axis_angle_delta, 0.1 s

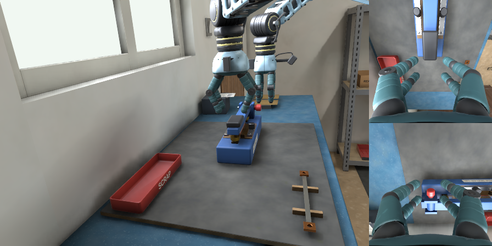R 467 28 133, 0 0 -100, -23 97 0, 38, tips 19 -27 131, 19 27 131, -19 27 131, -19 -27 131. L 467 281 168, 0 0 -100, -97 -24 0, 46, tips 19 31 131, 19 -31 131, -19 -31 131, -19 31 131. Base. Camera 195 865 336, 56 -77 -30, -82 -56 -10

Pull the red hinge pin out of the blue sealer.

right position: 0.0 0.0 -0.3; gripper: 3.8; thumb: 0.0 0.0 0.0; index: 0.0 0.0 0.0; middle: 0.0 0.0 0.0; ring: 0.0 0.0 0.0
left position: 0.0 0.0 0.0; gripper: 4.6; thumb: 0.0 0.0 0.0; index: 0.0 0.0 0.0; middle: 0.0 0.0 0.0; ring: 0.0 0.0 0.0
